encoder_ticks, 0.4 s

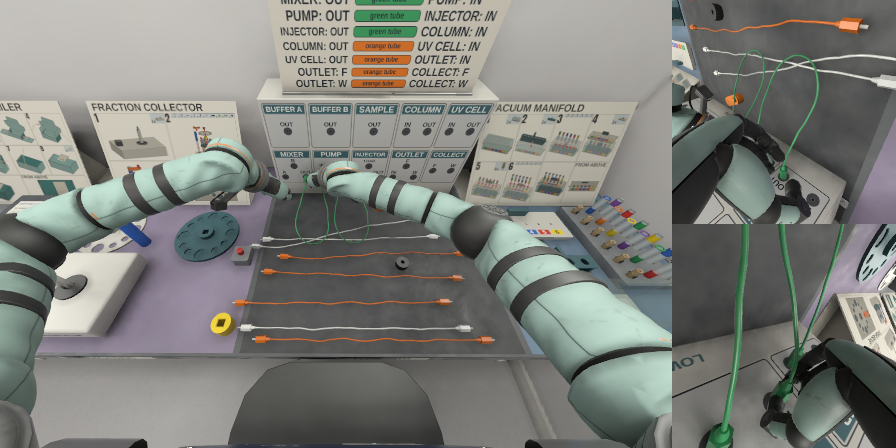R joints 73 19 -66 65 37 -42 -38, 677 45 950, 94 -13 -31, -1 91 -41, 3, tips 17 28 91, 15 49 91, 6 38 53. L joints 64 57 -56 110 75 -76 -26, 554 164 990, 71 33 -62, 0 89 46, 13, tips 14 -21 91, 14 -58 91, 5 -36 62. Torso joints 270. Base. Head 0 46. Camera 121 1 1391, 62 0 -78, 0 -100 0
2876,2263,1297,2789,2465,1575,1620,3,17,28,91,15,49,91,6,38,53,2781,2695,1415,3301,2905,1189,1758,13,14,-21,91,14,-58,91,5,-36,62,270,0,0,2048,2049,2571

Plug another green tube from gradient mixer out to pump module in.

2902,2252,1275,2748,2503,1571,1583,0,18,54,73,21,26,73,6,38,53,2781,2692,1415,3294,2906,1191,1752,13,14,-21,90,14,-58,91,5,-37,62,270,0,0,2048,2049,2571
